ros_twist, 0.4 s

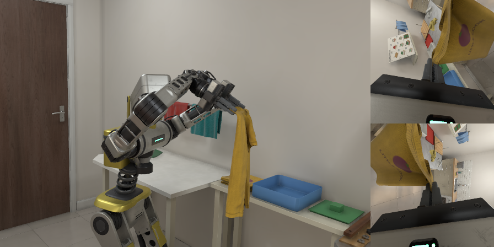R 449 -67 511, 86 0 -50, 50 1 86, 4. L 449 63 511, 86 0 -50, -50 0 -86, 3. Base. Camera 765 -1242 649, -39 91 -16, 92 40 4

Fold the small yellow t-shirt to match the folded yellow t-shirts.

right_twist: {linear: {x: 0.000, y: 0.000, z: 0.000}, angular: {x: 0.00, y: 0.00, z: 0.00}}
right_gripper: {position: 0.001}
left_twist: {linear: {x: 0.000, y: 0.000, z: 0.000}, angular: {x: 0.00, y: 0.00, z: 0.00}}
left_gripper: {position: 0.000}
cmd_vel: {linear: {x: 0.000, y: 0.000}, angular: {z: 0.000}}
